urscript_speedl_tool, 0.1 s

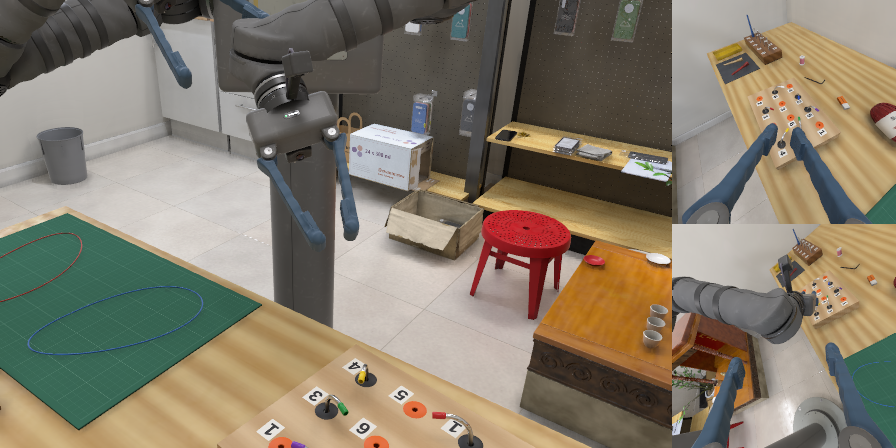R -146 144 793, 70 60 -39, -68 41 -61, 124. L 2 294 559, 35 63 -69, -94 23 -27, 21. Camera 516, 1 45 89, 100 -2 0

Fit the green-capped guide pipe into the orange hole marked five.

speedl(in_tool([0.000, 0.000, 0.000, 0.00, 0.00, 0.00]), a=5) # right
rq_move(0) # right
speedl(in_tool([-0.002, 0.124, 0.183, 0.27, 0.03, -0.23]), a=5) # left
rq_move(211) # left
